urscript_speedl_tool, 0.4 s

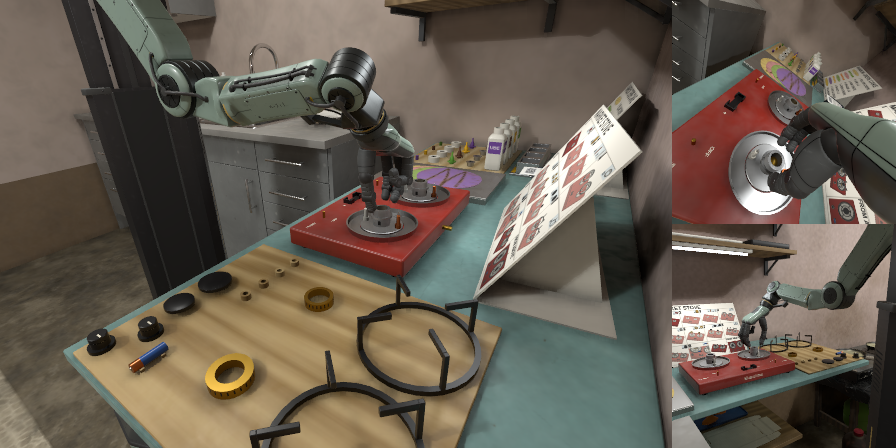R 81 258 658, 0 100 0, 64 0 77, 48, tips 20 23 149, 30 89 150, 8 90 150, -13 48 80. Base. Camera 373, -2 43 90, 100 4 0

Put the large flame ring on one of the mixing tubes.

speedl(in_tool([-0.015, -0.167, -0.027, 0.01, 0.01, 0.28]), a=5)
rq_move(91)
set_thumb([0.000, -0.025, 0.000])
set_index([0.000, 0.023, 0.000])
set_middle([0.000, 0.024, 0.000])
set_ring([0.000, 0.000, 0.000])
set_base([0.000, 0.000, 0.000])
